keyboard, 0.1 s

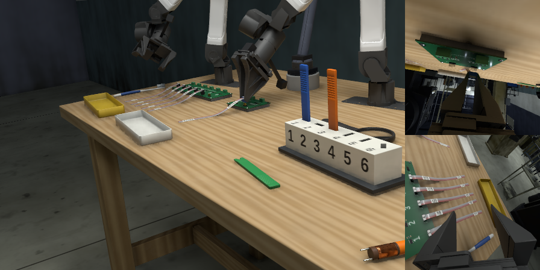R -178 215 1562, -26 55 -80, -78 -60 -16, 75. L 88 299 1270, -65 64 -40, 52 0 -86, 16. Camera 334, -3 30 95, 100 10 0

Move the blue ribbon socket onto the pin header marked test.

L> f1 x10
